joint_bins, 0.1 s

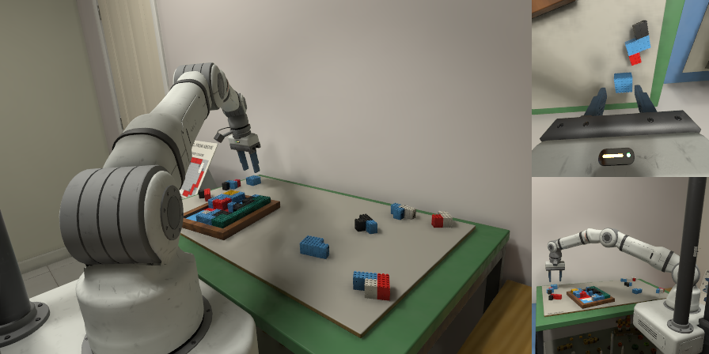R joints -42 64 42 -8 66 45, 653 500 72, 19 0 -98, 0 100 0, 50. Torso joints 553. Base. Camera -61 -403 363, 63 73 -27, 74 -67 -8

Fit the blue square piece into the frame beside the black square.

128 128 129 127 126 129 117 128 128 128 128
